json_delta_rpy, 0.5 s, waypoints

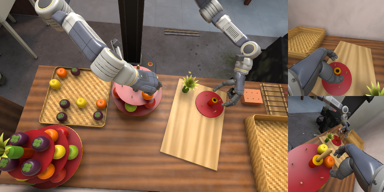R 558 115 242, 1 1 -100, -23 97 0, 51, tips 14 13 124, 24 79 126, 6 79 125, -10 43 56, -22 42 51. L 515 484 117, 27 -56 -79, -90 -43 -1, 65, tips 15 -7 125, 24 -87 125, 7 -86 126, -10 -40 66, -22 -39 60. Base. Camera 820 93 809, -37 3 -93, -6 100 6

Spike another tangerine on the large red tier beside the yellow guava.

{"right": {"position": {"x": 27.0, "y": -185.1, "z": -33.1}, "rotation": {"roll": 1.9, "pitch": -5.8, "yaw": 18.2}, "grip": 0.84, "thumb": {"thumb_x": 0.8, "thumb_y": -14.6, "thumb_z": -0.1}, "index": {"index_x": -0.1, "index_y": 15.4, "index_z": -0.3}, "middle": {"middle_x": 0.1, "middle_y": 16.1, "middle_z": 0.1}, "ring": {"ring_x": 0.2, "ring_y": -3.6, "ring_z": 9.5}, "little": {"little_x": 0.5, "little_y": -2.1, "little_z": 8.4}}, "left": {"position": {"x": 0.7, "y": -0.5, "z": -0.5}, "grip": 0.68, "thumb": {"thumb_x": 0.1, "thumb_y": -0.1, "thumb_z": 0.0}, "index": {"index_x": 0.0, "index_y": -0.2, "index_z": 0.0}, "middle": {"middle_x": 0.0, "middle_y": -0.2, "middle_z": 0.0}, "ring": {"ring_x": -0.1, "ring_y": 0.1, "ring_z": 0.0}, "little": {"little_x": 0.3, "little_y": 0.0, "little_z": 0.1}}, "base": {"forward": -0.1, "left": -0.1, "turn_left": 0.0}}
